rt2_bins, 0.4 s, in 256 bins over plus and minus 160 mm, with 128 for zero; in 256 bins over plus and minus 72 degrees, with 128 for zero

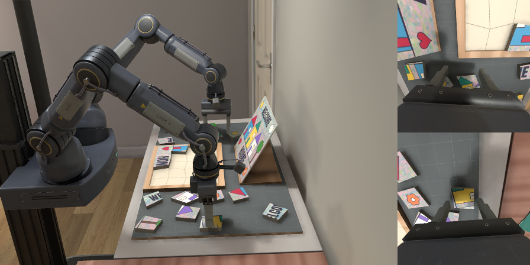R 518 -378 46, 0 0 -100, 0 -100 0, 66. L 558 155 67, -1 0 -100, -99 11 1, 74. Base. Camera 535 -1329 697, -3 92 -39, 100 1 -6

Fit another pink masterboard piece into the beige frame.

0 128 128 128 128 128 128 102 203 148 123 128 128 126 83 128 128 128
